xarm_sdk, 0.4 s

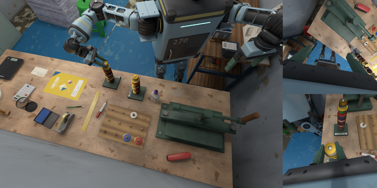R 86 -548 253, 17 69 -71, 97 -23 1, 32. L 427 61 496, 0 0 -100, 0 -100 0, 110. Base. Camera 694 -418 985, -42 7 -91, 20 98 -1
right.set_servo_cartesian([86.5, -548.3, 253.2, 179.6, -45.0, 76.9])
right.set_gripper_position(247)
left.set_servo_cartesian([426.7, 60.5, 496.1, -179.9, 0.1, 0.0])
left.set_gripper_position(850)
base.move(0.0, 0.0, 0.0)

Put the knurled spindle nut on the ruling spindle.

right.set_servo_cartesian([86.5, -548.2, 254.2, 179.7, -45.0, 76.8])
right.set_gripper_position(402)
left.set_servo_cartesian([426.8, 60.7, 496.0, -179.9, 0.1, 0.0])
